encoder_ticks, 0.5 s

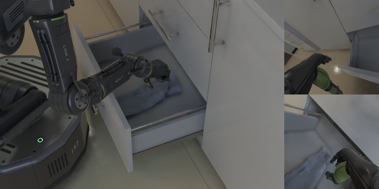R joints -23 17 12 95 10 -34 18, 330 -403 210, 9 -2 -100, 93 -36 9, 17, tips 15 24 124, 15 69 125, 7 44 74, -10 41 66, -21 39 60. L joints 15 3 -57 113 -17 -98 53, 358 -34 394, 0 0 -100, -100 0 0, 96, tips 15 12 123, 21 -106 124, 4 -106 125, -13 -107 122, -28 -104 102. Torso joints 14. Camera -762 -859 1420, 62 29 -73, 41 -91 -2
1783,2241,2189,3126,2156,1661,2249,17,15,24,124,15,69,125,7,44,74,-10,41,66,-21,39,60,2214,2082,1397,3339,1851,932,2651,96,15,12,123,21,-106,124,4,-106,125,-13,-107,122,-28,-104,102,14

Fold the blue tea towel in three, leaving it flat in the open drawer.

1927,2194,2149,2985,2012,1703,2216,18,15,24,124,15,69,125,6,44,74,-10,41,66,-21,39,60,2214,2082,1396,3339,1851,932,2651,96,15,12,123,21,-106,124,4,-106,125,-13,-107,122,-28,-104,102,14
